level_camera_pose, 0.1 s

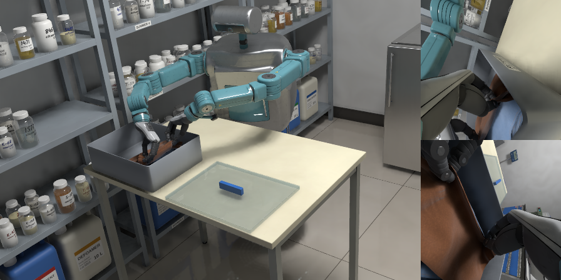R -346 857 1644, -36 87 -33, 74 6 -67, 0, tips 18 45 122, 20 57 126, 5 50 123. L -247 858 1762, -39 87 -30, 73 9 -68, 0, tips 14 -44 122, 18 -57 125, 4 -54 125. Base. Camera 953, -5 44 90, 99 12 0
R414714661464587467574506433000t500500500i500500500m500500500 L438714691461587470573509432000t500500500i500500500m500500500 B500500500

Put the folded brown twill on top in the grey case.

R414715661464588467574505433000t501522489i500480491m500495497 L438715691462587469574508433000t505478490i502518492m500508496
